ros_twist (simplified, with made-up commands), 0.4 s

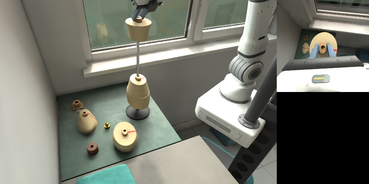R 398 393 524, 61 -8 -79, -12 -99 0, 29. Base. Camera -158 886 721, 59 -53 -61, -66 -75 0

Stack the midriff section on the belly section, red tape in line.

twist: {linear: {x: 0.001, y: 0.001, z: -0.193}, angular: {x: 0.00, y: 0.00, z: 0.00}}
gripper: {position: 0.000}
cmd_vel: {linear: {x: 0.000, y: 0.000}, angular: {z: 0.000}}
